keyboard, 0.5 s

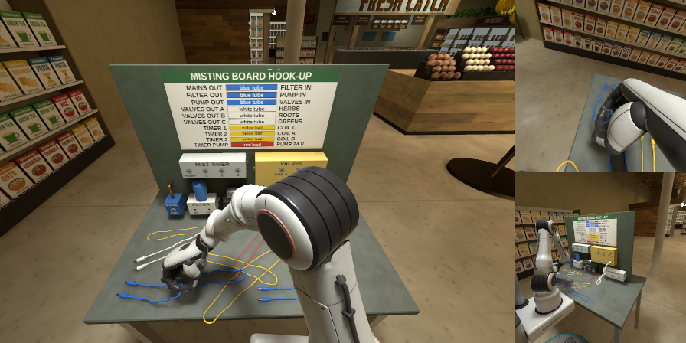R -263 716 280, -6 92 -38, -99 0 15, 0, tips 26 56 155, 27 74 158, 9 65 88, -14 62 79, -32 60 71. Base. Camera 1584, 0 59 81, 100 0 0

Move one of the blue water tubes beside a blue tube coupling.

> d16 f70 s2 thumb 1 5 -4 index 1 -5 -4 middle 0 -1 1
